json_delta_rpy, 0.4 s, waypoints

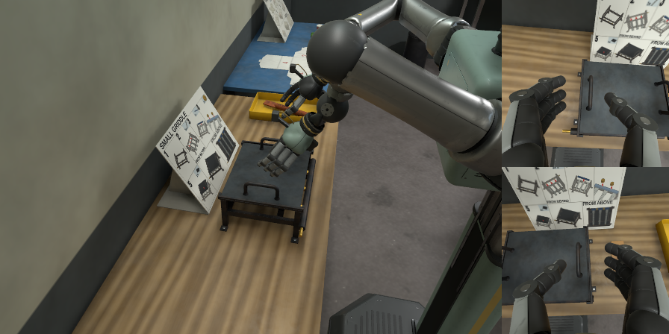R 532 -297 294, 63 0 -78, 2 -100 1, 59, tips 0 -39 145, 23 38 147, 0 38 147, -23 38 147. L 531 -3 295, 63 0 -78, 0 -100 0, 60, tips 0 39 145, 23 -38 147, 0 -38 146, -23 -38 147. Base. Camera 388 836 933, 18 -76 -62, -97 -23 -1

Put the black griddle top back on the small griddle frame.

{"right": {"position": {"x": -1.8, "y": -4.0, "z": 10.6}, "rotation": {"roll": 0.0, "pitch": 1.4, "yaw": 0.0}, "thumb": {"thumb_x": 0.0, "thumb_y": 0.0, "thumb_z": 0.1}, "index": {"index_x": 0.0, "index_y": 0.4, "index_z": 0.0}, "middle": {"middle_x": 0.0, "middle_y": 0.1, "middle_z": -0.1}, "ring": {"ring_x": 0.0, "ring_y": 0.3, "ring_z": 0.0}}, "left": {"position": {"x": -1.6, "y": 3.0, "z": 11.5}, "rotation": {"roll": 0.0, "pitch": 1.0, "yaw": -0.1}, "grip": 0.48, "thumb": {"thumb_x": 0.0, "thumb_y": -0.1, "thumb_z": -0.2}, "index": {"index_x": 0.0, "index_y": 0.3, "index_z": 0.0}, "middle": {"middle_x": 0.0, "middle_y": -0.1, "middle_z": -0.1}, "ring": {"ring_x": 0.0, "ring_y": -0.4, "ring_z": -0.1}}, "base": {"forward": -0.1, "left": 0.0, "turn_left": 0.0}}
